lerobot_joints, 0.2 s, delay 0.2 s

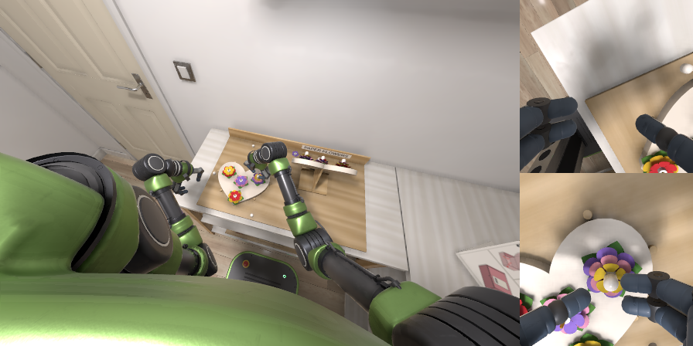R joints -36 21 88 24 -77 143, 508 148 78, 0 0 -100, -26 -97 0, 26, tips 0 -22 129, 12 21 131, -12 21 131. L joints 46 -6 128 41 -106 121, 355 407 111, 0 0 -100, 86 -50 0, 53, tips 0 36 133, 12 -34 134, -12 -35 135. Torso joints 621. Base. Camera 98 20 811, 49 14 -86, 28 -96 0
{"right_j1.pos": -36.4, "right_j2.pos": 21.0, "right_j3.pos": 88.0, "right_j4.pos": 24.2, "right_j5.pos": -76.7, "right_j6.pos": 142.6, "right_grip.pos": 21, "right_thumb_x.pos": 0.0, "right_thumb_y.pos": -22.5, "right_thumb_z.pos": 129.5, "right_index_x.pos": 11.5, "right_index_y.pos": 20.9, "right_index_z.pos": 130.6, "right_middle_x.pos": -11.5, "right_middle_y.pos": 20.6, "right_middle_z.pos": 130.8, "left_j1.pos": 46.3, "left_j2.pos": -6.4, "left_j3.pos": 128.4, "left_j4.pos": 40.7, "left_j5.pos": -106.0, "left_j6.pos": 120.9, "left_grip.pos": 42, "left_thumb_x.pos": 0.0, "left_thumb_y.pos": 35.7, "left_thumb_z.pos": 133.0, "left_index_x.pos": 11.5, "left_index_y.pos": -34.2, "left_index_z.pos": 134.3, "left_middle_x.pos": -11.5, "left_middle_y.pos": -34.8, "left_middle_z.pos": 134.5, "t1.pos": 620.6, "forward.pos": 0.0, "left.pos": 0.0, "turn_left.pos": 0.0}

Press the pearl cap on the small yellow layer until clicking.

{"right_j1.pos": -38.3, "right_j2.pos": 24.2, "right_j3.pos": 81.2, "right_j4.pos": 23.5, "right_j5.pos": -72.7, "right_j6.pos": 142.8, "right_grip.pos": 21, "right_thumb_x.pos": 0.0, "right_thumb_y.pos": -22.6, "right_thumb_z.pos": 129.4, "right_index_x.pos": 11.5, "right_index_y.pos": 21.3, "right_index_z.pos": 130.2, "right_middle_x.pos": -11.5, "right_middle_y.pos": 20.9, "right_middle_z.pos": 130.9, "left_j1.pos": 46.2, "left_j2.pos": -6.5, "left_j3.pos": 128.5, "left_j4.pos": 40.7, "left_j5.pos": -106.0, "left_j6.pos": 120.9, "left_grip.pos": 43, "left_thumb_x.pos": 0.0, "left_thumb_y.pos": 35.9, "left_thumb_z.pos": 133.0, "left_index_x.pos": 11.5, "left_index_y.pos": -34.5, "left_index_z.pos": 134.4, "left_middle_x.pos": -11.5, "left_middle_y.pos": -34.9, "left_middle_z.pos": 134.6, "t1.pos": 620.6, "forward.pos": 0.1, "left.pos": 0.1, "turn_left.pos": 0.0}
